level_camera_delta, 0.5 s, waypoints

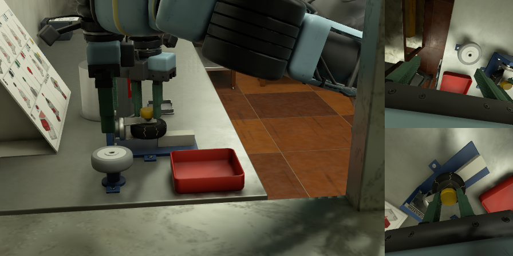R -95 368 1044, 0 100 -1, 94 0 -34, 31. L -136 291 825, 1 100 -1, -10 1 100, 110. Camera 451, 0 36 93, 100 1 0

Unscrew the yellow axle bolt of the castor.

R501499501501371502470 L501499500500501500500
